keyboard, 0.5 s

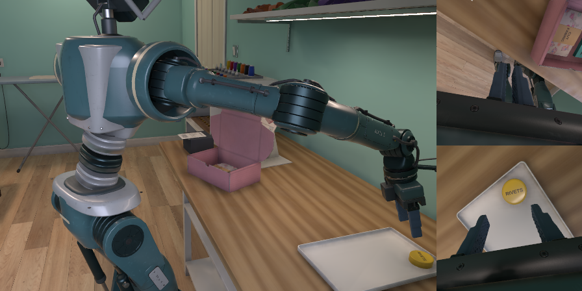R 459 432 741, 30 95 -4, -10 -1 -100, 65. L -163 340 1385, 11 99 -12, 66 -16 -74, 10. Base. Camera 530, 0 31 95, 100 -1 0

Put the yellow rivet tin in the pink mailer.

R> d30 f66 s15 e9
